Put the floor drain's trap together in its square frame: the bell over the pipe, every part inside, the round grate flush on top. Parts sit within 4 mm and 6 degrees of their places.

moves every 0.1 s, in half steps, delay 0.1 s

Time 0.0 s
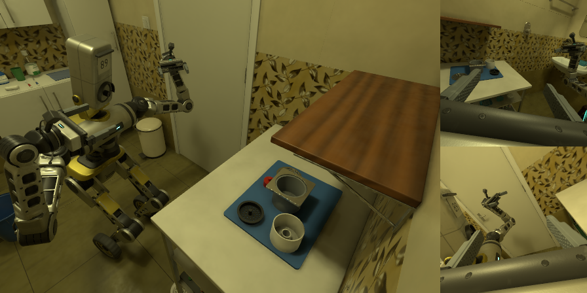C537 R410585397549507587581534451110e365651342 L449588504532507405405507469110e447654558

hold
R500496500 L500496500
R500488500e500488500 L500488500e500488500
R500478500e500476500 L500476500e501476498
R500466500e500466500 L500466500e501466498
R500456500e501458498 L500458500e497458503
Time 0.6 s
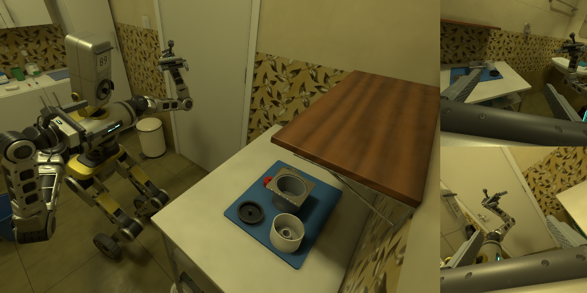C537 R410580397549507587581534451110e365646342 L449583504532507405405507469110e447649558

R500450500e503452500 L500452500e496452507
R500456500e503456500 L500456500e497456503
R500458500e500458500 L500456500e499458502
R500458500e498458499 L500458500e501458498
R500462500e498462499 L500462500e501462498
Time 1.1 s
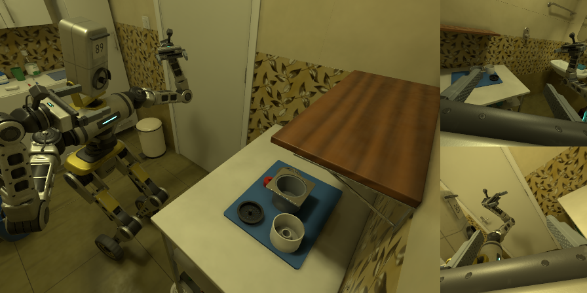C537 R410567397549507587581534451110e366633342 L448570504532507405405508469110e446637559

R500466500e500466500 L500466500e501466498
R500466500e500466500 L500466500e500466500
R500464500e500466500 L500464500e500464500
R500464500e500464500 L500464500e500464500
R500466500e500466500 L500466500e501466498
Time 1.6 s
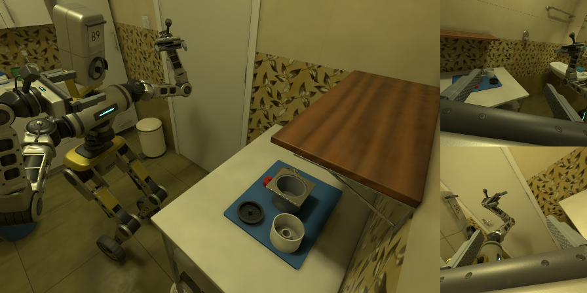C537 R410557397549507587581534451110e366623342 L448560504532507405405507469110e446627559

R500468500e500468500 L500468500e501468498
R500468500e500468500 L500468500e500468500
R500468500e500468500 L500468500e500468500
R500466500e500466500 L500466500e499466502
R500466500e500466500 L500466500e498466499
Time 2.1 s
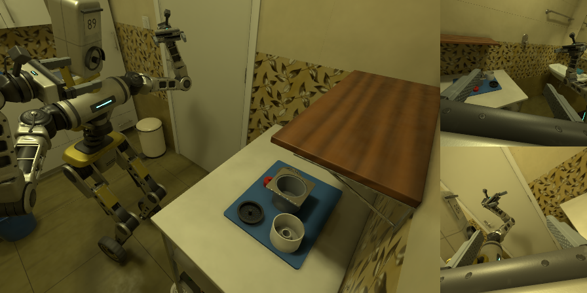C537 R410548397549507587581534451110e366614341 L448551504532507405405507469110e446618560

R500462500e499462502 L500464500e500464497
R500462500e497462500 L500462500e501462496
R500468500e496466502 L500466500e504466493
R500478500e497478500 L500476500e504476493
R500488500
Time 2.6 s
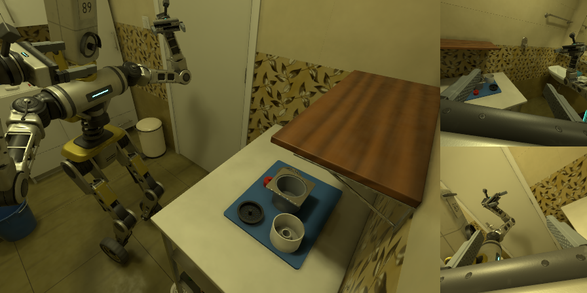C537 R410539397549507587581534451110e365605342 L448542504532507405405507469110e447609558

hold
L500498500
hold
hold
hold
R500500500 B502500504
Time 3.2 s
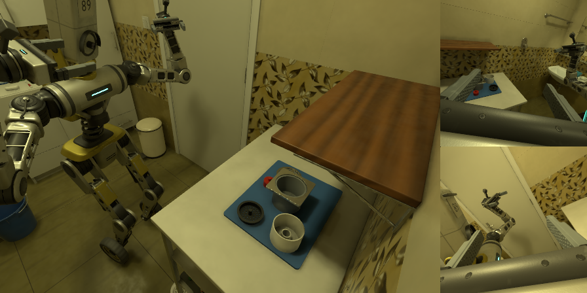C537 R410539397549507587581534451110e365605342 L449542504532507405405507469110e447608558

B507500513
B514500525
B520501537
R504500501 B525501547
L500500503 B530501556
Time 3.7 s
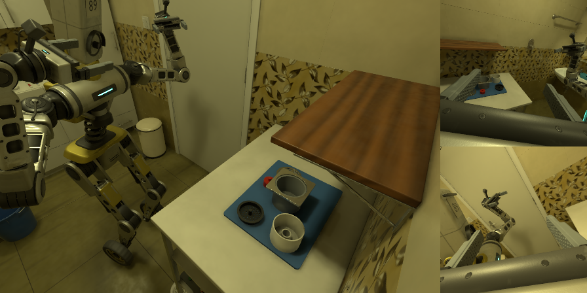C537 R425539400540507592585534460110e386605340 L451542511542507409409508459110e444608564

B535502564
B538503570
B539503573
B540503575
B541503576
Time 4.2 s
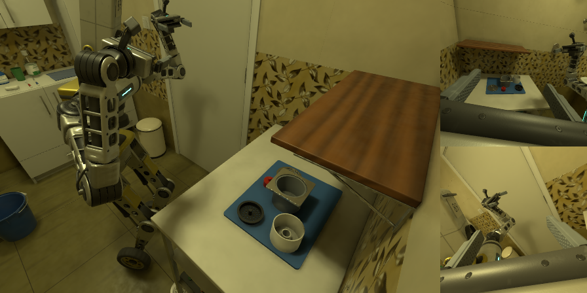C537 R459539414514507599593534485110e439605346 L456542528564507424423508436110e435608577

R502500501 B540503575
B538502571
B535502565
B531502558
B526502549
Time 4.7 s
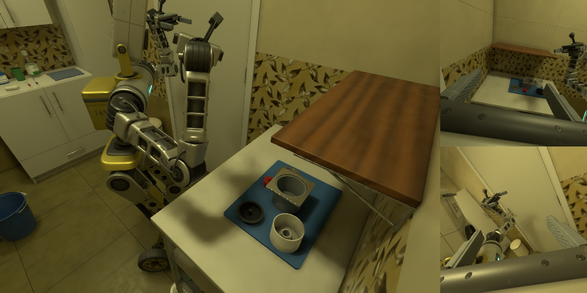C537 R489539436488507599594534509110e486605365 L456542545582507443443507418110e422608587

R498500499 B521501539
B515500529
B508500517
R497498497 L500500497
hold
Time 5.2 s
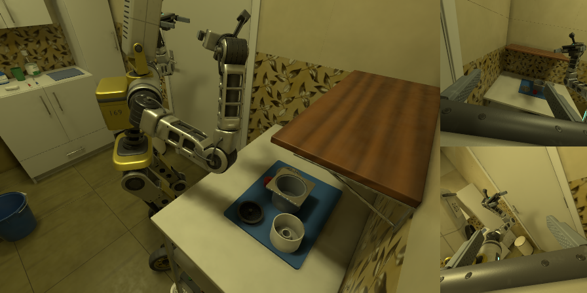C537 R498539445478507597592534518110e502605374 L454542551587507451450507413110e417608590

hold
hold
L502500501
R500500500
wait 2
R505510515496506502500
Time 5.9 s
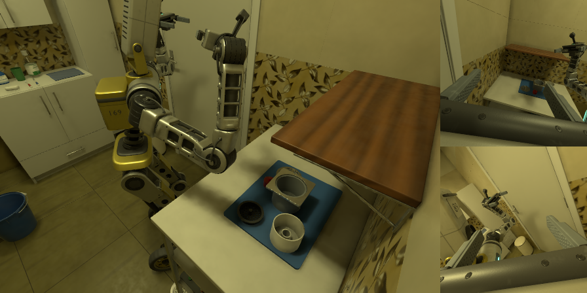C537 R497539445479507597592534518110e501605374 L454542550587507451450507414110e417608589

R514522533492514503500
R521536547488522505500
R525546553485528505497
R528552550484532507500
R528554545485534508500
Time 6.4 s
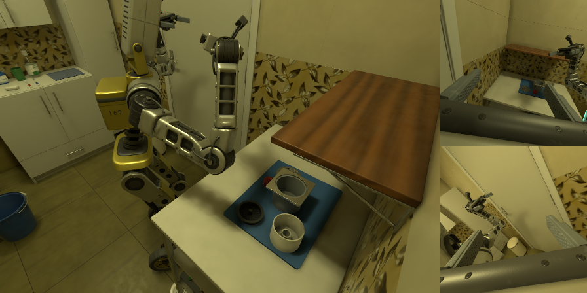C537 R502547456496517599592538497107e500603370 L454542550587507451450507414110e417608589

R528554535484534510494
R529556525484532510489
R528558516484532510500
R526558507485532511494
R525558495485534511500
